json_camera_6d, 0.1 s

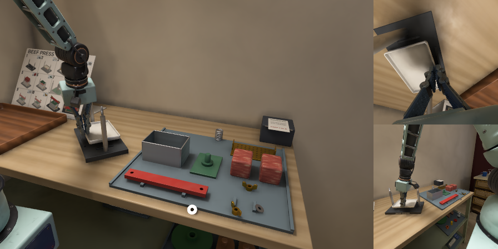R -361 15 853, -14 78 61, -86 22 -47, 2. Base. Camera 440, 5 -91 -40
{"arm": {"position": [-0.361, 0.015, 0.853], "rotation": [0.496, 0.588, -0.639, -0.857, 0.215, -0.468], "gripper": 0.002}, "base": [0.000, 0.000, 0.000]}

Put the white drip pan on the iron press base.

{"arm": {"position": [-0.368, 0.019, 0.851], "rotation": [0.496, 0.587, -0.639, -0.857, 0.213, -0.469], "gripper": 0.000}, "base": [0.000, 0.000, 0.000]}
